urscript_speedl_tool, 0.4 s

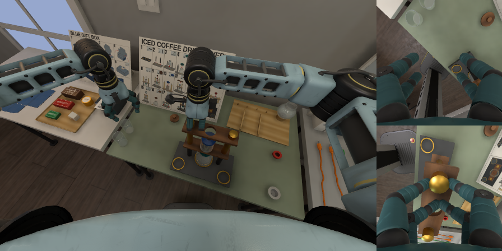R 27 431 277, 0 100 0, 10 0 100, 22, tips 19 -19 130, 19 19 131, -19 5 125, -19 -5 125. L -238 445 341, 0 100 0, 87 0 50, 62, tips 19 39 131, 19 -39 131, -19 -39 131, -19 39 131. Base. Head 0 58. Camera 1497, 0 85 53, 100 0 0

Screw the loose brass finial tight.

speedl(in_tool([0.018, -0.037, 0.000, 0.00, 0.00, 2.22]), a=5) # right
rq_move(239) # right
set_thumb([0.000, 0.000, 0.000]) # right
set_index([0.000, 0.000, 0.000]) # right
set_middle([0.000, 0.000, 0.000]) # right
set_ring([0.000, 0.000, 0.000]) # right
speedl(in_tool([0.000, -0.001, 0.000, 0.00, 0.00, 0.00]), a=5) # left
rq_move(112) # left
set_thumb([0.000, 0.000, 0.000]) # left
set_index([0.000, 0.000, 0.000]) # left
set_middle([0.000, 0.000, 0.000]) # left
set_ring([0.000, 0.000, 0.000]) # left
set_base([0.000, 0.000, 0.000])
set_head([0.00, 0.00])
